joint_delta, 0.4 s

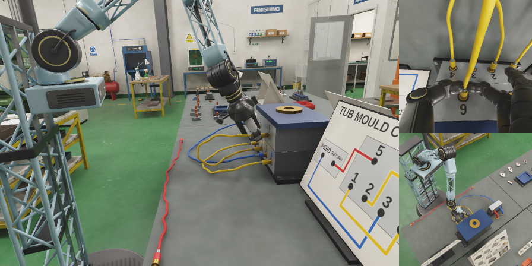R joints -2 47 -23 119 -54 -22 -29, 717 -182 143, 47 -6 -88, 23 97 5, 3, tips 0 -15 157, 30 95 176, 0 11 159, -30 94 177. Torso joints 701. Camera 260 -1000 457, 26 92 -30, 96 -29 -5

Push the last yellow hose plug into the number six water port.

R520502521475468521526497t500521486i500501500m500467475r500500500
